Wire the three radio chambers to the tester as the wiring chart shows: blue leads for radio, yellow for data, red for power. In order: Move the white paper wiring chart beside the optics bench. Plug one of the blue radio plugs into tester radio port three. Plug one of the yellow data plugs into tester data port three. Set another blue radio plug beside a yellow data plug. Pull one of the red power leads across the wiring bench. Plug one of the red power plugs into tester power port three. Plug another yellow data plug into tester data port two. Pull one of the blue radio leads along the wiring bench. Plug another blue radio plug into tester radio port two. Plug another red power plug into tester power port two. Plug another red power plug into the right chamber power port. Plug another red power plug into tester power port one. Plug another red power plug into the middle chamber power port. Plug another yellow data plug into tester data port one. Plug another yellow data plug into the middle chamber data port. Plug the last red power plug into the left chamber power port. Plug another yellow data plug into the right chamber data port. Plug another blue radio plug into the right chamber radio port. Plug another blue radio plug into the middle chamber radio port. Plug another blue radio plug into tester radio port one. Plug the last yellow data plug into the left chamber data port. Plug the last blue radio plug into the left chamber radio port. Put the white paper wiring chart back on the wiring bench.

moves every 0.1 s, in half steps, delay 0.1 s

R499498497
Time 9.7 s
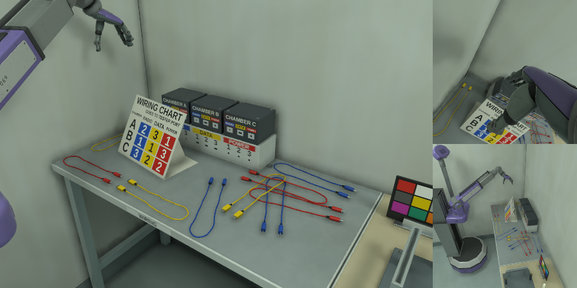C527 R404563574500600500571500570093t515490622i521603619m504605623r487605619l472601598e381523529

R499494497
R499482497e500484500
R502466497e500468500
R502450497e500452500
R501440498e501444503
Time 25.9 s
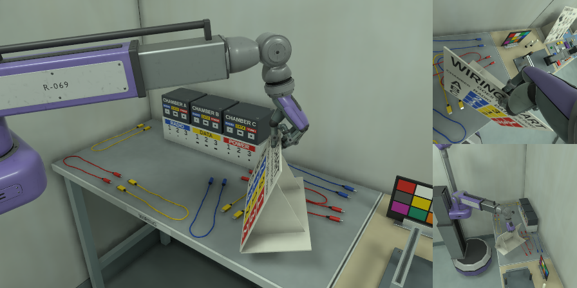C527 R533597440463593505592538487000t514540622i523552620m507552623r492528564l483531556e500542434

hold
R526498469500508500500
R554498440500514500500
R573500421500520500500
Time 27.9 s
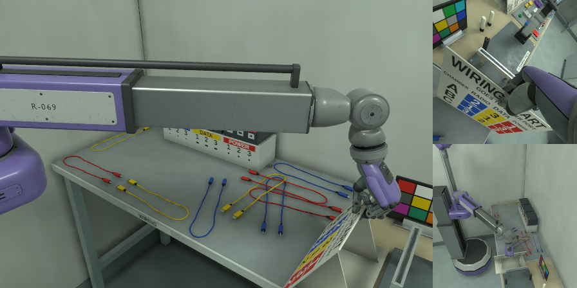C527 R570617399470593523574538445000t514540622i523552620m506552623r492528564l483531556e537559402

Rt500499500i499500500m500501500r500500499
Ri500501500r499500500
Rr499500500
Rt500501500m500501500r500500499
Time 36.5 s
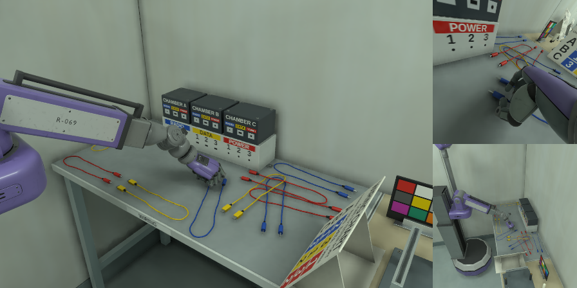C527 R490664501503596529598503480003t518532604i518564605m506536587r491531578l482532570e444605475

R500520500
hold
R499504497
Ri500501502
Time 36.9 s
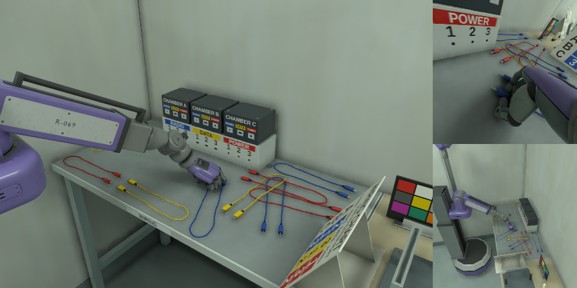C527 R490667501503596529598503480004t518531604i518563604m506536587r491531578l482532570e444607475

hold
R500504500t499499500i499502502
R500504500
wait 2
Rt500503500i500498501
R498506499t500505500i500496500
hold
R500506500t500504500i501496500
Rt500500501i500500501
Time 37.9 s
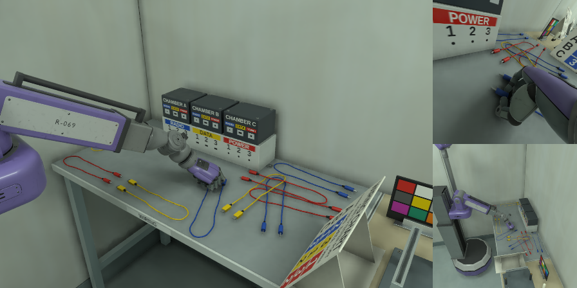C527 R489667501503596529598503480000t518534603i519560603m506536587r491531578l482532570e444607475

Rt500501499i500498499m500499498r500500499l501500499
Rt500504498i501495498m500498496r500499496l501499497
Rt500506497i501494497m500498496l502499496
Rm500498496r500499496l502500496
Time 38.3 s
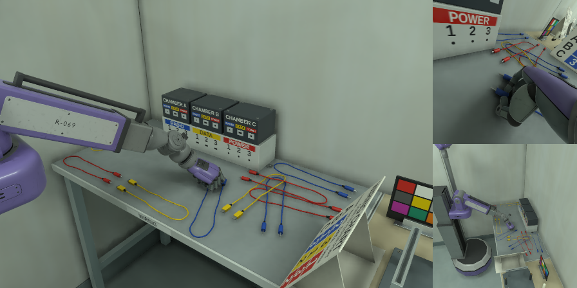C527 R490667501502596529598503480000t518535603i519558603m506535584r491531576l482531568e444607475

Rt500507498i501493497m500498496r500499496l502500496
R501500498m500498496r500499496l501499496
R501494498m500499496r500499496l501499496
R501486498m500499496r500499496l501499496
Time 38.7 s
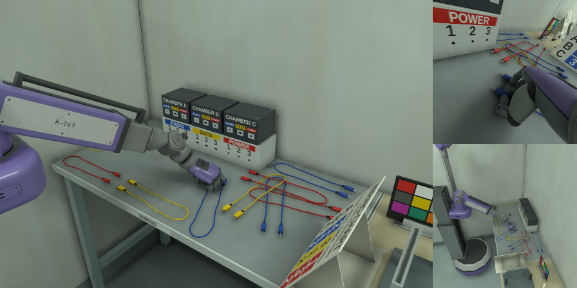C527 R490667501502596529598503480000t518536603i519559603m506533580r492530572l483531563e444607475

R500480500m500499496r500499496
R500472500t500504497i501495497m500499496r500499496l500500498
R501468498t500502498i501497498m500500496r500500496l500501499
R501468498
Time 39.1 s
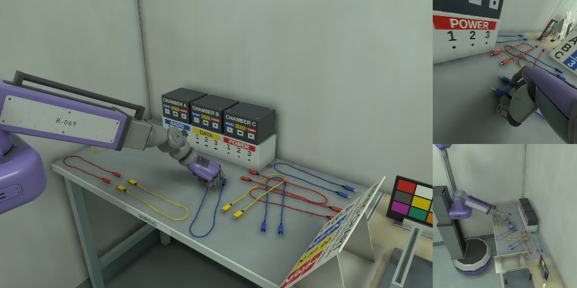C527 R490663501502596529598504480000t518536604i519559604m507532574r492528567l483530558e444603475

R501472498m500501499l500501501
R498480499t500501499r500501498
hold
hold
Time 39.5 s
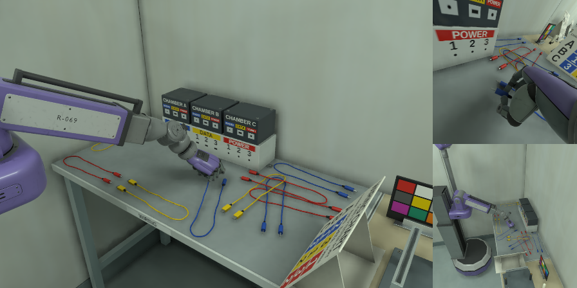C527 R490659501502596529598504480000t518536604i519559604m507532573r492529566l483531558e443600474

hold
R496482507503504499500
R488466516503510499500
R473452535504516498500
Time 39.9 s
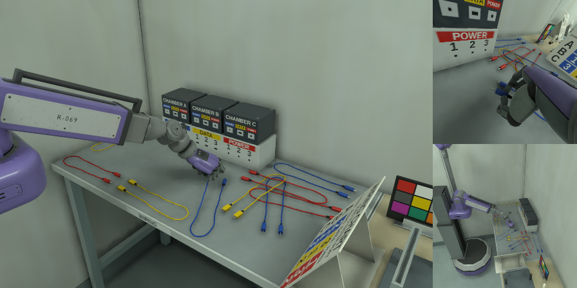C527 R489657502503595530598504479000t518536604i519559604m507533573r492529566l483531558e442597476

R459450554504518498500
R444454574504520498500t500503498i500495498
R433468588504520498500i501494497m500500499r500500498
R429484597505520496500t501504497m500500498l501500500
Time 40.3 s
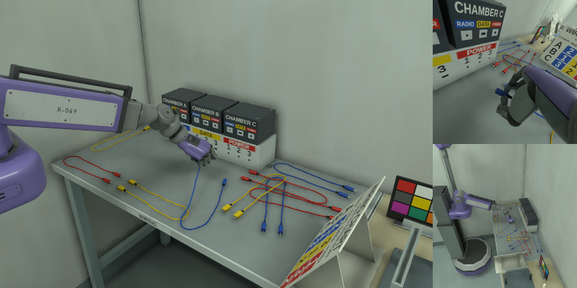C527 R481648514509595531594503467000t518536604i519559604m507533573r492529566l483531558e432591489

R430498600507520497500t501505497i501493497r500500497l501500499
R433512600507520497500t501506496i501492496m500500498
R433524600506520499500
R437536600504520498500
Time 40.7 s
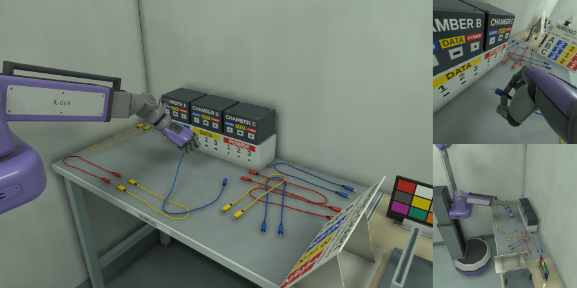C527 R468648533516593533589501454000t518536604i519558604m507533570r492529564l483531557e421594509

R443544599504518498500
R458544589504518498500
R470540578504516498500
R484530559504514498500
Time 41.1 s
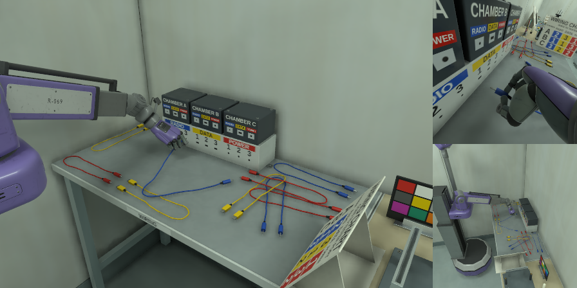C527 R458656552523592532582500443000t518536604i519558604m507533570r492529564l483531557e414603529

R493520541504510498500
R501508522t500504497i501495497
R503502511500502500500t500501498i501497498
Rm500500502r499500500l501500502
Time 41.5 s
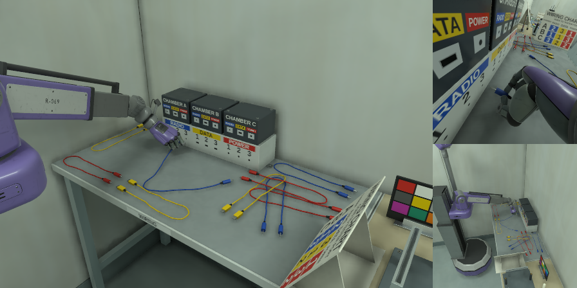C527 R457660559526591532578500438000t518536604i519559604m507533570r492529564l483531557e413606536

R502498501t500501499m500500503
Rl501500503
hold
hold
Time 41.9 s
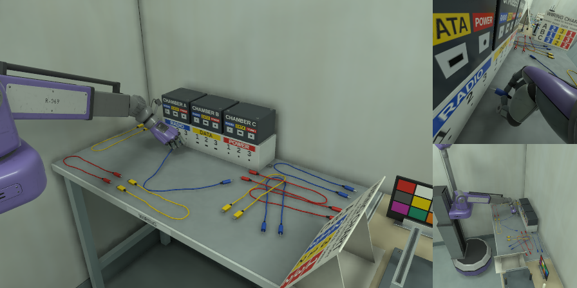C527 R457660560526591532578500438000t518536604i519559604m507532573r492529565l483531558e413606537

R504496505
R507494511m500500501r500500499
R510494514
R508496510
